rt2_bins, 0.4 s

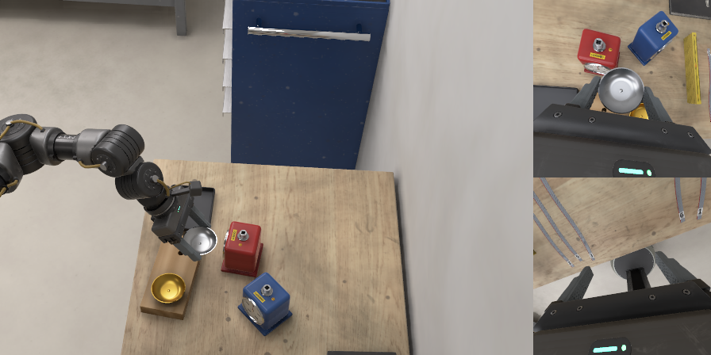R 456 34 169, 0 0 -100, 0 -100 0, 110. L 469 597 134, 58 -1 -81, -1 -100 1, 73. Camera 727 -286 1508, -9 62 -78, 98 19 4

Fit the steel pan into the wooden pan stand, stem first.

0 128 129 128 128 128 128 0 93 143 96 128 128 128 107
